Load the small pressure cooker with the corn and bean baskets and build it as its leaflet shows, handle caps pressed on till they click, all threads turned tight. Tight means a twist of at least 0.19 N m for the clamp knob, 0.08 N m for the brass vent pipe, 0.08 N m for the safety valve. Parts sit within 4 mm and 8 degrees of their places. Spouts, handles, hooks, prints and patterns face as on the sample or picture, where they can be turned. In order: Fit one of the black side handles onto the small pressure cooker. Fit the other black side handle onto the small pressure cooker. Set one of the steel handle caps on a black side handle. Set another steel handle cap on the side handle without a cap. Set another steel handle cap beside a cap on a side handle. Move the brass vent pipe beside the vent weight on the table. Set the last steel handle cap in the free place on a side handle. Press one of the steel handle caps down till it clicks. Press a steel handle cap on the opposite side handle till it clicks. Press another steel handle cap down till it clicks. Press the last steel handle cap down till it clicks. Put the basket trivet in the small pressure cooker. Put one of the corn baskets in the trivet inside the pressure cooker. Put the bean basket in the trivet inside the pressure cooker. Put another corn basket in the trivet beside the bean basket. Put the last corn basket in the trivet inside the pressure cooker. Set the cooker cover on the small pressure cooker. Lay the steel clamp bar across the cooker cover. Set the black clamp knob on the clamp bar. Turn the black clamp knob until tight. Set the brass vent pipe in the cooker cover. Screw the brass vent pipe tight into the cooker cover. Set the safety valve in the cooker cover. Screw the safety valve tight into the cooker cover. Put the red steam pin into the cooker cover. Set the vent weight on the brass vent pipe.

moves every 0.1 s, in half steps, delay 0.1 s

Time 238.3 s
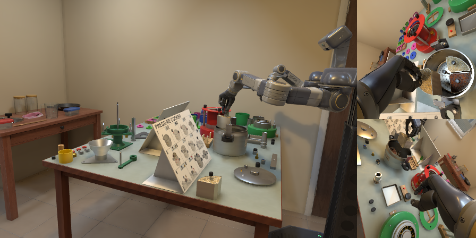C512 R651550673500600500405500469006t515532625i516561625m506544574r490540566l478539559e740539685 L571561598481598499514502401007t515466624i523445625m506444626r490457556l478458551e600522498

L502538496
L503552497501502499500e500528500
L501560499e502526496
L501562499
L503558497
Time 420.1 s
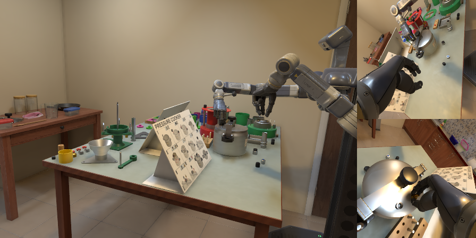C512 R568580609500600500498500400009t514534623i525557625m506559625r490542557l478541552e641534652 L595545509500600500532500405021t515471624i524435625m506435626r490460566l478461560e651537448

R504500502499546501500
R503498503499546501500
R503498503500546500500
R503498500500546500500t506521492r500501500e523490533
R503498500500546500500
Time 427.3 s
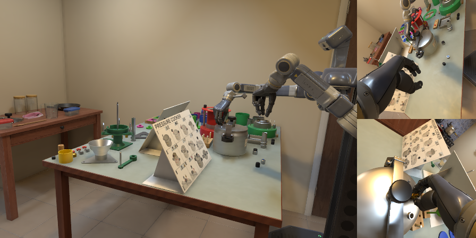C512 R568580610500600500427500432006t509539622i525560625m505558625r490543556l478542551e653534669 L595545509500600500532500405021t515471624i524435625m506435626r490460566l478461560e651537448

Rt504505499i499497499m500497499
Rt500499500i500501500m500501500
Rt500498500i500502500m500502500
R501498501500502500500t501497500i500503500m500503500
Rt501496500i500504500m500504500
Rt504492501i499506500m500506500r500498503l501498502
Rt505492501m501505500r500497504l501497503
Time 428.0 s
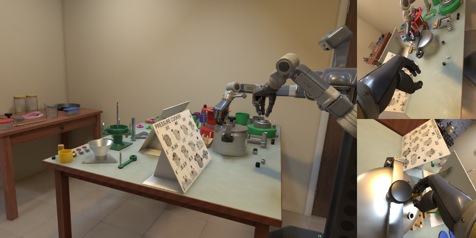C512 R568580610500600500426500433015t508534622i525564625m505563625r490543556l478542551e653534669 L595544509500600500532500405021t515471624i524435625m506435626r490460566l478461560e651537448

Rt505494501i499501500r500499505l501498506
R504500502t504497501r500499503l500500504
Rr500500502l500500503
Rr500500502l500500502
Rr500500502
Rr500500502l501500502
Rr500500502
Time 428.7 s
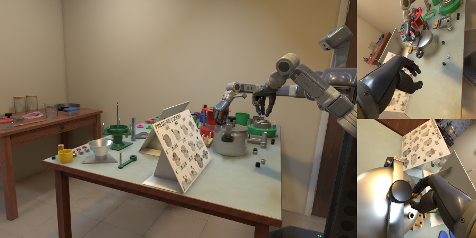C512 R568580610500600500426500433025t514527624i524566625m506567625r490541563l478539558e653534669 L595545509500600500532500405021t515471624i524435625m506435626r490460566l478461560e651537448

Rt501500500r500500502
Rr500500502l500500501
Rt502500501
R501500501
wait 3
Lt500502500i499498500m500500499
Lt500510502i499488502m500508494
Lt500524502i496474502m499519477
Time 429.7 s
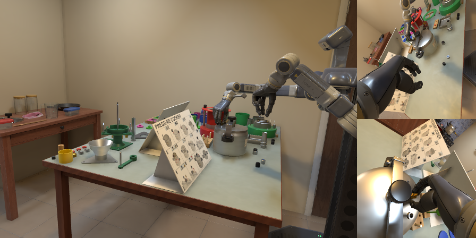C512 R568580610500600500426500433025t515527625i524566625m506567625r490541566l479539560e653534669 L595545509500600500532500405024t515473625i523432626m506437624r490460566l478461560e651537448

Lt500534500i496466500m500520461
Lt500532497i493471496m500512462
Rt501499499 Li495483496m500503474
Li496493498m501500487
Lm501500493
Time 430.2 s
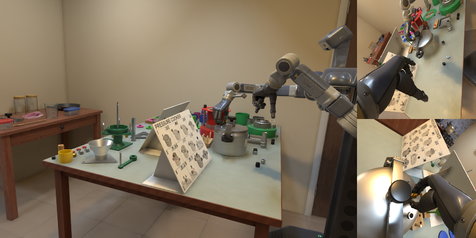C512 R568580610500600500426500433025t515527624i524566625m506567625r490541566l479539560e653534669 L595545509500600500532500405071t515511623i516394624m505456578r490460566l478461560e651537448

hold
R503494500i500501500 L506504506t500492501i499508501
R503482500t500504499i500499500m500498499r500500499l500500499 L510512513t500489502i499516502
R504466502t500509498i499497499m500496498r500500497l501500497e497476500 L515526524500502500500t500486501i500516501
R506454506500502500500t500512497i499495499m500494498 L523544539t500488500i500513500
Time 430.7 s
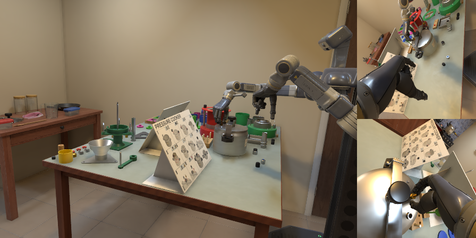C512 R568577610500600500426500433023t516528623i524566625m506566625r490541565l478539559e653533669 L596547511500600500531500405058t515504625i515406625m507456574r490460566l478461560e651538448

R511454514500504500500t499498501i500501501m500501501r500500501l500500501 L527560552500504500500t500490500i500511500e507536504
R521466527499506501500t499493502m500504502l500500502 L531568559500504500500t500489500i500512500
R531480547500508500500 L534572562500504500500t500488500i500513500
R544482566500508500500r500500501 L534572564501504501500t500490500i500505500
R552480578500508500500e563496548 L534572564501504501500t500491500i500505500e500542514
